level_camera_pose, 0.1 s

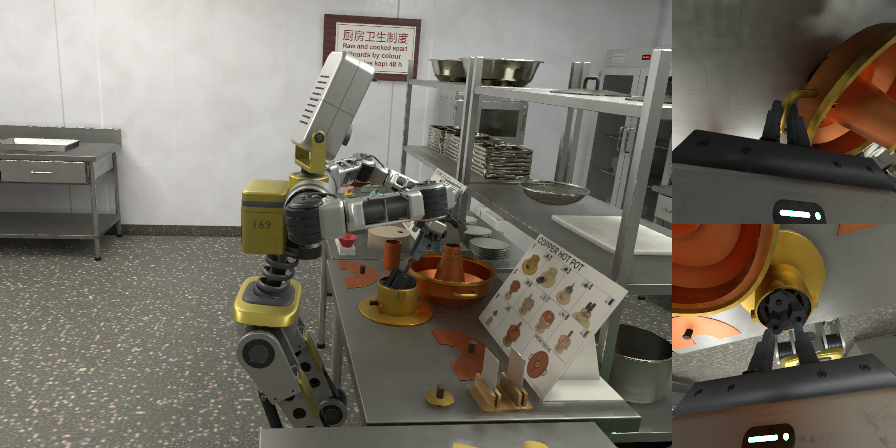R 254 514 1553, -41 91 -8, 11 -4 -99, 28. L 373 622 1835, 1 91 -42, 10 -42 -90, 10. Base. Camera 690, 1 27 96, 100 -5 0
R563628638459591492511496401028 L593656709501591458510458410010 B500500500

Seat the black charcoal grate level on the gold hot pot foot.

R562632638 L593656709501591458510458410000
